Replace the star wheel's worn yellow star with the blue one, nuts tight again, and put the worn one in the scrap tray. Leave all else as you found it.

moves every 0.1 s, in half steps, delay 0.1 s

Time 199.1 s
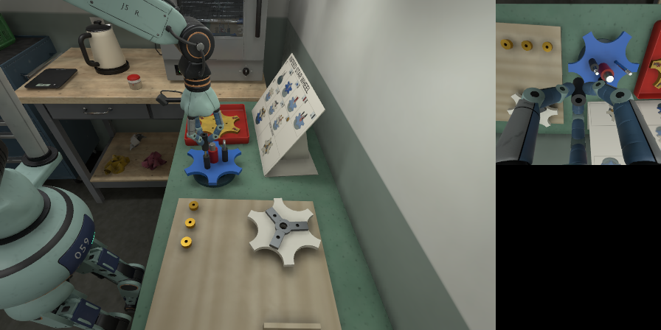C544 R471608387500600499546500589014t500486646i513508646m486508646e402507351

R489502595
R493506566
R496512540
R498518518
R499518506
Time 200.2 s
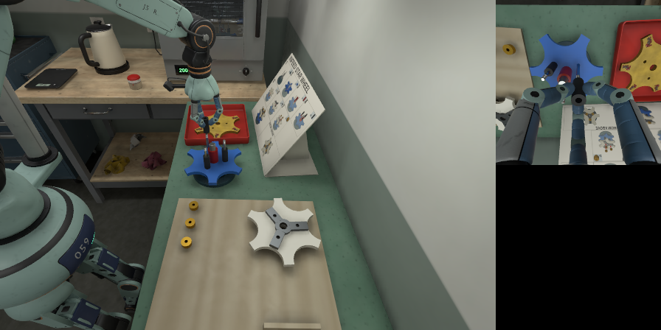C544 R469612410500600500545500589014t500486646i513508646m486508646e406512362

R498514500
R500512500
R500508500
hold
R500500500
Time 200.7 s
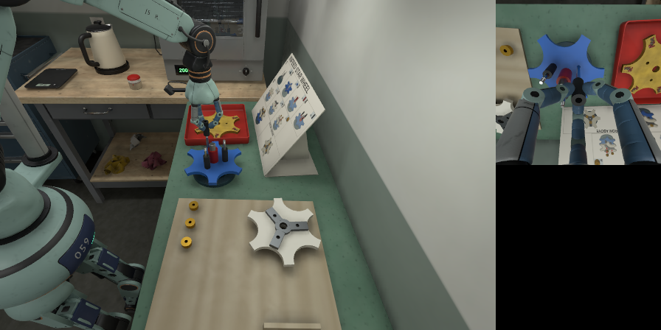C544 R469615410500600500545500589014t500486646i513508647m486508646e407513362

hold
R500502500
R500520500
R500542500
R502558500
R502564500
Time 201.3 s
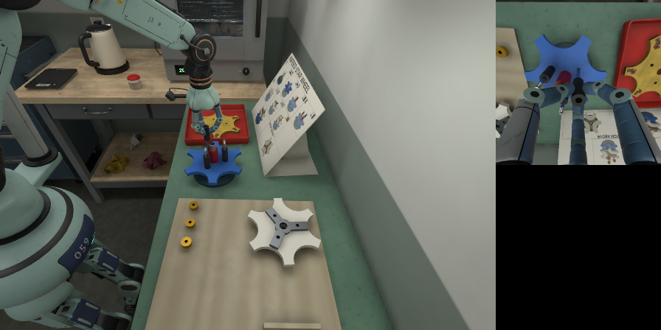C544 R469621410500600500545500589014t500485646i513508647m486508646e408514363

R500562500
R500554500t500507496i490493494m509496495
R500540500t500503499i496498499m503499499
R500524500t500499500i501501500m499501500
R500512500t500497500i503502500m497502500
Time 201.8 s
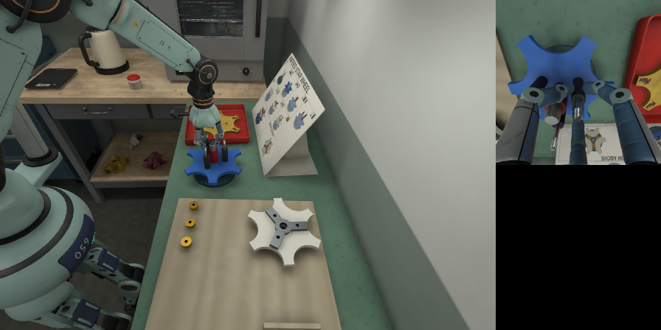C544 R469635410500600500546500589015t500484646i514508647m486508646e414519367

Rt500495500i504502500m496502500
Rt500491500i508505499m492505500
Ri506504500m495503501
Rt500496500
R500496500
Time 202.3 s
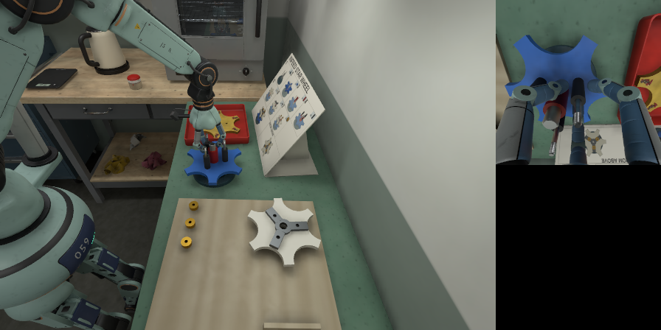C544 R469636410500600500546500589033t500475646i521512646m479512646e414520367

R500478500
R500454500
R500432500
R500420498
R507418489500504500500
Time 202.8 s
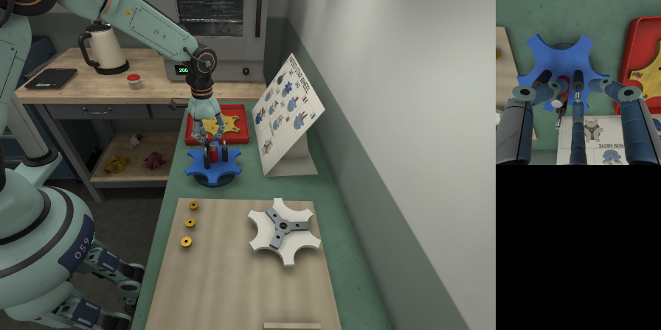C544 R469624410500600501545499589034t500475646i522513647m478512647e411516365

R523428474500510500500t500494500i506503500m495503500
R549458443498524502500t500482500i516509500m484509500
R572486413498536502500t500471500i525514500m475515500
R586500399500544500500t500465500i531518500m469518500
R588500397500544498500t500462500i533519500m466520500
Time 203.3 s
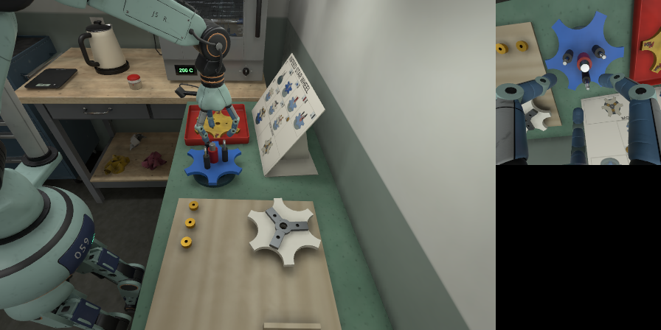C544 R481612395499600500563500578077t500452647i540523647m461523647e410513358

R586500397498544498500i526515499m473515499
R586502397498544500500
R586502399500544500500t500495500
R588500397500546498500t500498500
R586502397498544498500
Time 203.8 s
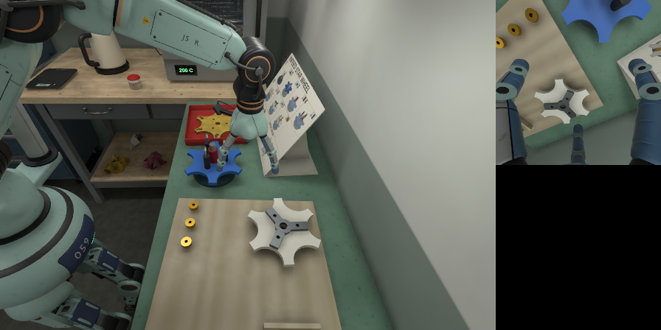C544 R504612367499600501589500545142t500419647i571541647m429541647e423520348

R584506401498542500500
R579526408498540500500
R569548419498534498500
R546570445498524498500
R528582469498514498500
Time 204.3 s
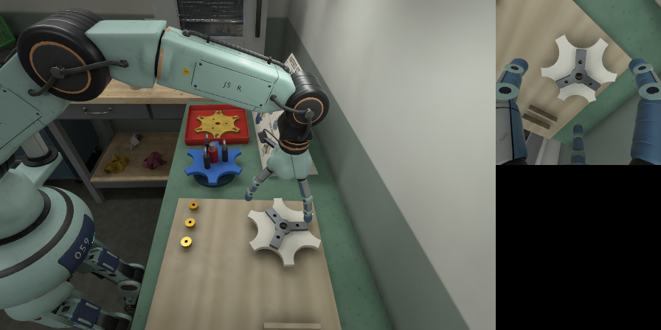C544 R525619342499600500599501511142t500418647i571541647m428541647e439537338

R513578487498506498500
R504562496500502498500
R500536500
hold
hold
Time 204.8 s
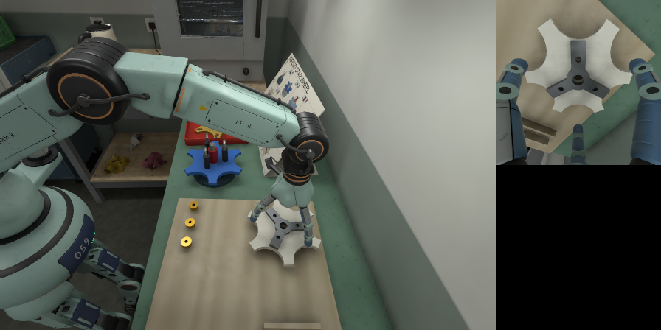C544 R527635339500600500600500506142t500418647i571541647m428541647e444546336

hold
hold
hold
R500518500
R500534500
R500540502
